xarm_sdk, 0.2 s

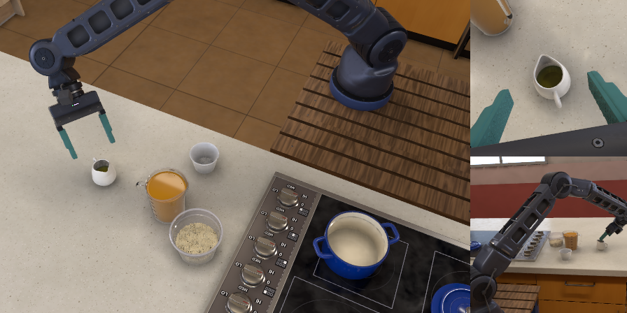R 659 602 1013, -54 35 -76, 54 84 0, 84. Camera 79 1118 1893, 23 -57 -79, -91 -42 3
arm.set_servo_cartesian([659.0, 601.9, 1013.5, 180.0, -40.2, 147.2])
arm.set_gripper_position(649)

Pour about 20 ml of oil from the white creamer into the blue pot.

arm.set_servo_cartesian([658.2, 602.5, 1011.1, 179.9, -40.2, 147.3])
